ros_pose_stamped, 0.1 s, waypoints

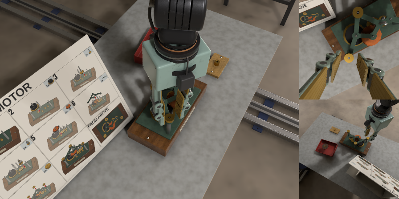R 898 393 153, 0 0 -100, -80 59 0, 42. Camera 1309 573 834, -50 -30 -81, -51 86 0
pose: {position: {x: 0.8976, y: 0.3927, z: 0.1529}, orientation: {x: -0.450, y: 0.893, z: 0.002, w: 0.001}}
gripper: {position: 0.0425}

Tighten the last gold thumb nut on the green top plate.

pose: {position: {x: 0.8980, y: 0.3929, z: 0.1669}, orientation: {x: -0.451, y: 0.892, z: 0.000, w: -0.002}}
gripper: {position: 0.0824}
